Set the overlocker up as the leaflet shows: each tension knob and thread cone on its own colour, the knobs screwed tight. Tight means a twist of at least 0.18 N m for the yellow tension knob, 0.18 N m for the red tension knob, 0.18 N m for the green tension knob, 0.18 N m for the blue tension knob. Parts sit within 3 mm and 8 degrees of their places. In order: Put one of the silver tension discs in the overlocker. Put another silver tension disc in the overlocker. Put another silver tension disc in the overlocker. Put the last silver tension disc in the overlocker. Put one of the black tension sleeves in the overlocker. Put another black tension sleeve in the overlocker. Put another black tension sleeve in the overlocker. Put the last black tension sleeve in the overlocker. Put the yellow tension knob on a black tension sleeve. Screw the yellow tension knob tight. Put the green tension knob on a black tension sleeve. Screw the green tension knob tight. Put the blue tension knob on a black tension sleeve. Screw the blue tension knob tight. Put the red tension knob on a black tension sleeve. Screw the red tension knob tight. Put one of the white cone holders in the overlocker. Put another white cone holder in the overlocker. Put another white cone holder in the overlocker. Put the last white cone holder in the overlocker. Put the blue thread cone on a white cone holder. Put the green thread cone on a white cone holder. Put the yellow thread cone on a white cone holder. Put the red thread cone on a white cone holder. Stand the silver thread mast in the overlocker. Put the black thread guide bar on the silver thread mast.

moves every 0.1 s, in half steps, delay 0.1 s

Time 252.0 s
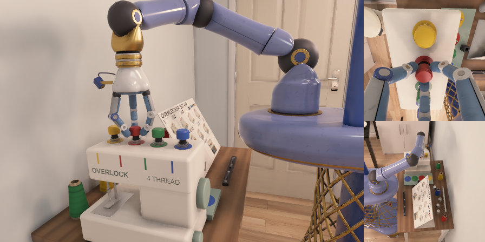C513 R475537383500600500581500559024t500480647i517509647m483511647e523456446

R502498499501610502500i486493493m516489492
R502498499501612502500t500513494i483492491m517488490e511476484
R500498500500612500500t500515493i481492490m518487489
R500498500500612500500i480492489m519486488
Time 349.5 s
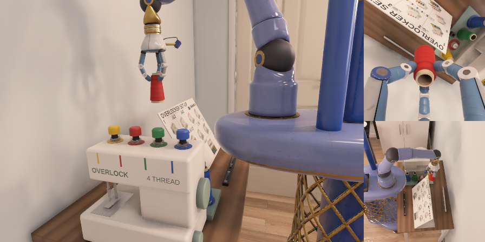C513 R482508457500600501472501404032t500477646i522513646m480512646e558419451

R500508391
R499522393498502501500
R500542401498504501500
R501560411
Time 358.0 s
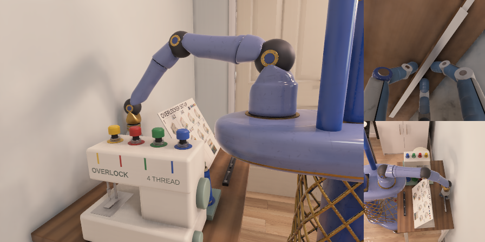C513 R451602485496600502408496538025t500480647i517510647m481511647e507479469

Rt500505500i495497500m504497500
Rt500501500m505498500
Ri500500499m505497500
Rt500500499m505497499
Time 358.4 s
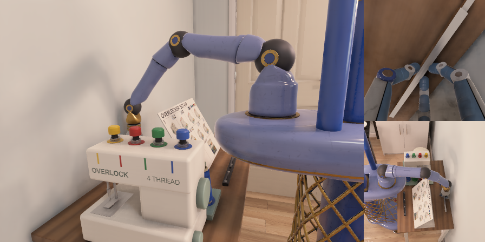C513 R451602485496600502408496538017t500483647i513508648m486509647e507479469

Rm505496499
Rm505496500
Rm505496500
Rt500506498i494496497m506495496
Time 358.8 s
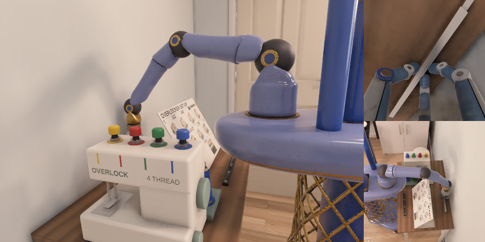C513 R451602485496600502408496538015t500482647i514509646m490507648e507479469

Rt500512495i487492493m512492491
Rt500517492i482489489m516489487
Ri488491492m512489490
Ri488491492m514489490
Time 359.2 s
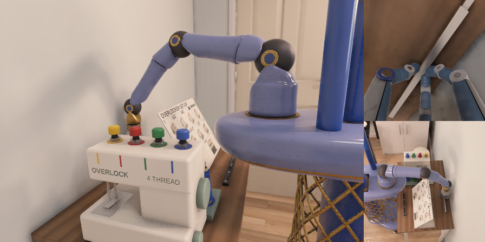C513 R451602485496600502408496538006t500483647i507506643m495506645e507479469

hold
hold
R500492500
R500482500
R500462500
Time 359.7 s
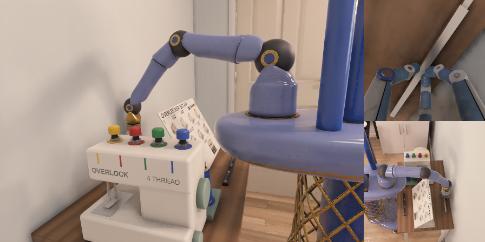C513 R451600485496600502408496538006t500483647i507506643m496506645e507478469

R500440500e518456503
R500416500e523440501
R503400501e528430495
R502392499e531428492
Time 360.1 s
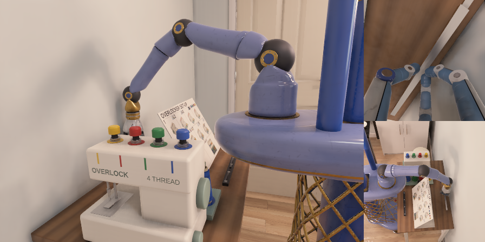C513 R451583485496600502408495538006t500483647i507506643m496506645e512465469

R500392500
R500390500
R503390497
R508388491503492497500
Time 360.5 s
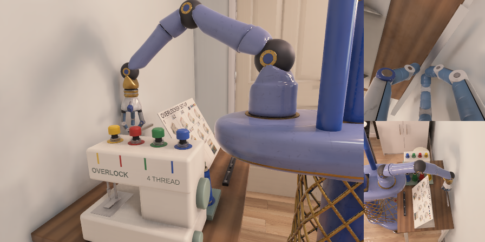C513 R451559485496600502408495538006t500483647i507506643m496506645e519451466

R512390486509480495500
R520394477517466493500
R528400470522454491500
R539406458525448492500
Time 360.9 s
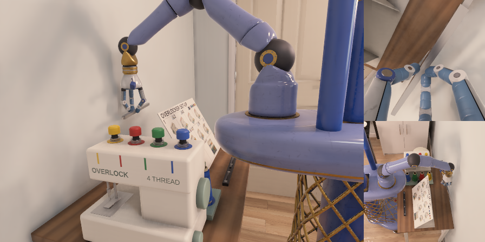C513 R454538481498599511402495519006t500483647i507506643m496506645e525440460

R549416451525448494500
R557428442526448496500
R563438434527448498500
R568452430527450500500
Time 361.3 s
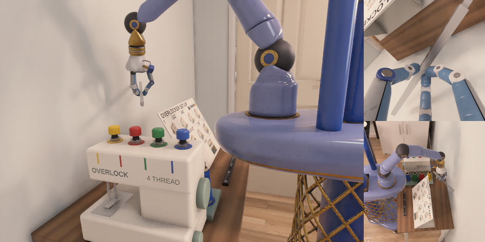C513 R465521471492596528402498479006t500483647i507506643m496506645e539424445

R566468432524452503500
R552496447518462505500
R535520466513474502500
R516520484506486500500
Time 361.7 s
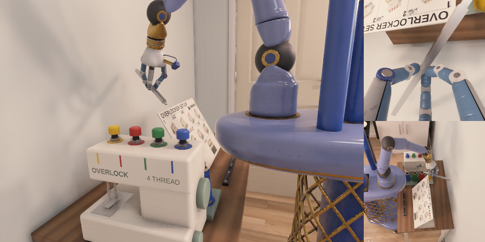C513 R478518457477589540415501448006t500483647i507506643m496506645e558414428

R505508496m512488490
hold
hold
hold
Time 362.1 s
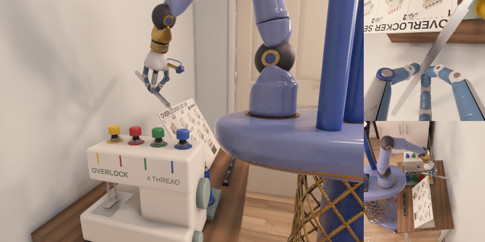C513 R479519457476589540416502446006t500483647i507506643m496506645e559414428

B496498500
B490493500
B483488500
B476484500
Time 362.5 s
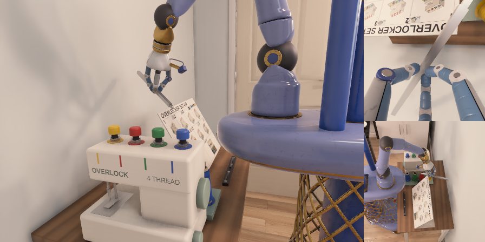C513 R482519458477589540416502446006t500483647i507506643m496506645e561414429

B470480499
R502498499 B464477499
B460474499
B457472499
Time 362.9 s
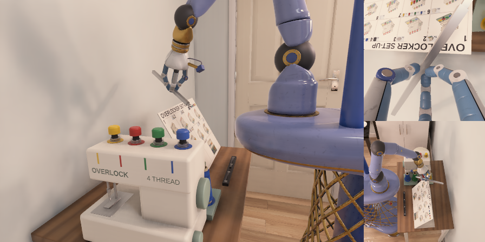C513 R501519462477589540415502447006t500483647i507506643m496506645e581414433

B455470500
B455470500
B455471499
B457472499
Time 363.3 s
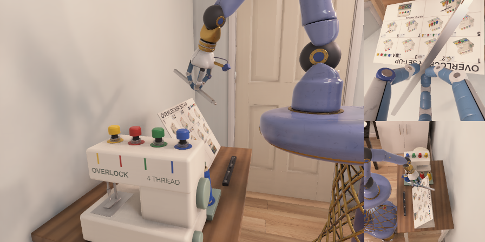C513 R524519468477589540415502447006t500483647i507506643m496506645e604414439

B461474500
B465477500
B470481499
B476484499
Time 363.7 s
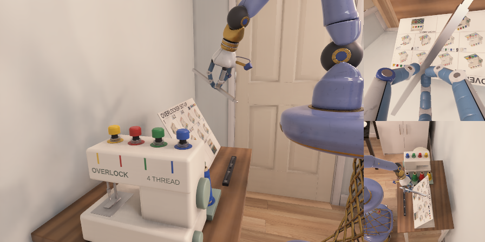C513 R543519472477589540415502447006t500483647i507506643m496506645e622414443

B483489500
B491494500
hold
hold
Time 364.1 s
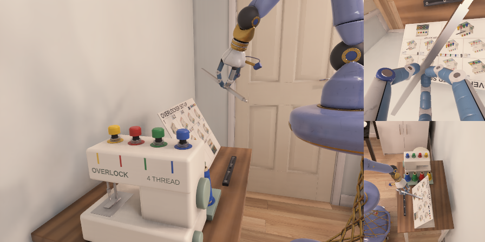C513 R548519474477589540415502447006t500483647i507506643m496506645e628414444

hold
hold
hold
hold
R487492485508488499500
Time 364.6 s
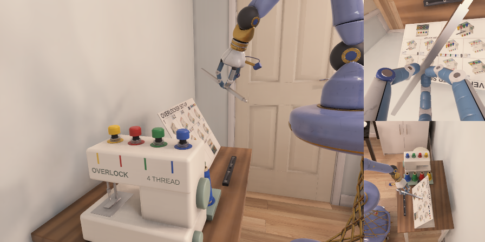C513 R548519474477589540415502447006t500483647i507506643m496506645e628414444

R474484471516476497500
R469484464523466494500
R472486467529458493500
R474484471533456491500
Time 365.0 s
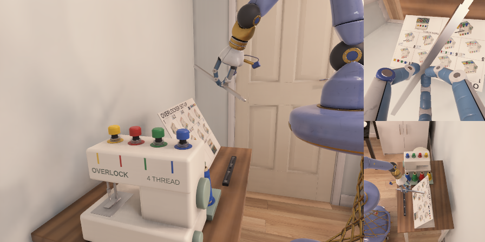C513 R543516469472585545425510435006t500483647i507506643m496506645e626414443

R474484471535456491500
R473486469535456491500
R475486468537458490500
R475486468538460487500
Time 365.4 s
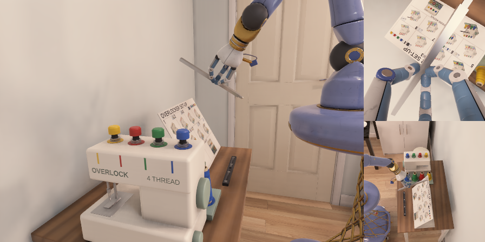C513 R537513462460573555456537419006t500483647i507506643m496506645e623415442

R473486469537462486500
R471486470539462485500
R473484469539464485500
R472484467541464484500
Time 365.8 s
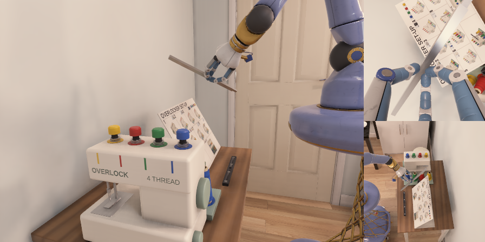C513 R530509455450561562485564425006t500483647i507506643m496506645e617417441

R473486469541466482500
R471486470542466482500
R470486468542466482500
R470486468542468482500
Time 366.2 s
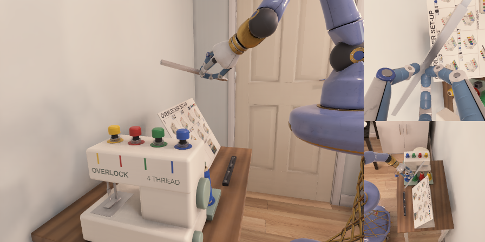C513 R524506448441548564513585448006t500483647i507506643m496506645e610419439

R470486468542470482500m512487490
R470488468544470481500
R470490466544470479500
R468494466544470479500
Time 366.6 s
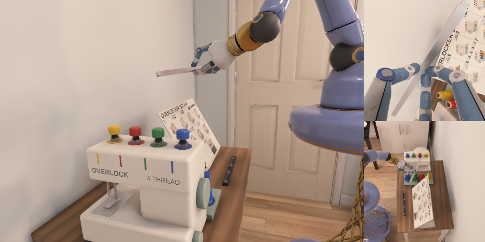C513 R517503441432537563535592484006t500483647i507506643m496506645e604422437

R467500464544470481500
R467504464545470483500
R467510464545472483500
R470516466545472483500e463524491
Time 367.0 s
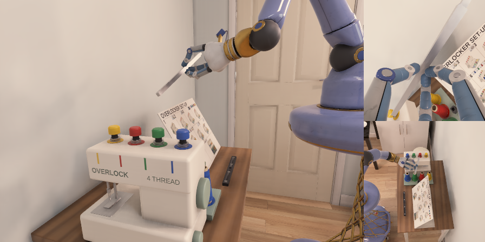C513 R509503433423527558548584524006t500483647i507506643m496506645e597426434

R470524468545472483500
R474532473546472485500
R477538474547472484500
R480544479548474486500
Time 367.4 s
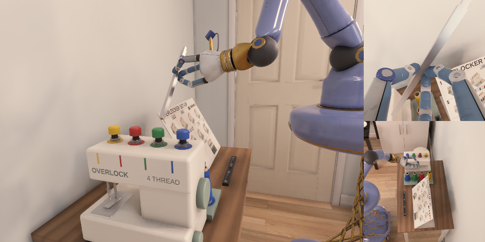C513 R503508426415519549549563560006t500483647i507506643m496506645e589433431

R482548483549474490500
R485550486548474493500
R490552489551476494500
R493554492551478496500
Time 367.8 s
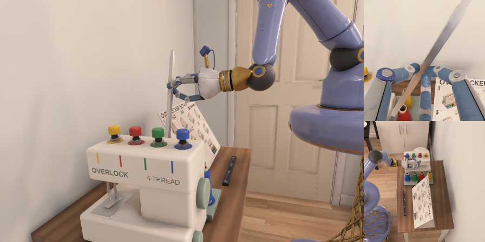C513 R499519422408509537538531587006t500483647i507506643m496506645e581442426

R493558492549480496500e460558480
R494574494533488498500e456570483
R494586496515494499500e456580481
R496580495506496500500e463574485
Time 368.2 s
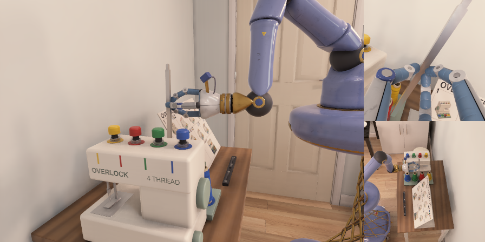C513 R497533420404501528528502596006t500483647i507506643m495506645e571457421

R499560496
R500532500
R501510502
R501500502
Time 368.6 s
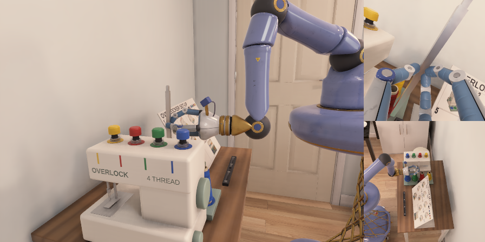C513 R496544419404500527527500596006t500483647i507506643m495506645e568465420

hold
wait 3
R503498501
hold
hold
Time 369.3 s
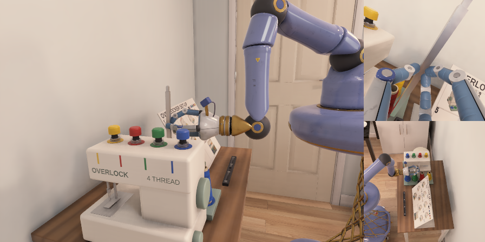C513 R497544419404501527527501596006t500483647i507506643m495506645e568464420

hold
R503502509500502500500
R508506518497502499500
R511508522497502499500
R511506522
